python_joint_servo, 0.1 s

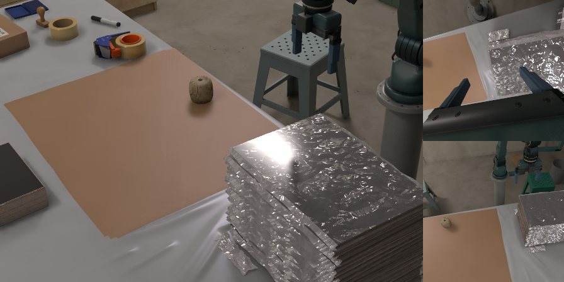R joints -7 13 81 -6 84 14, 426 64 418, 3 1 -100, 1 100 1, 110. Camera 1391 1112 1198, -44 -68 -58, -82 57 -4
arm.servo_j([-0.131, 0.226, 1.420, -0.101, 1.467, 0.243])
arm.gripper.move(0.110)

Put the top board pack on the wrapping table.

arm.servo_j([-0.093, 0.269, 1.458, -0.231, 1.277, 0.383])
arm.gripper.move(0.070)
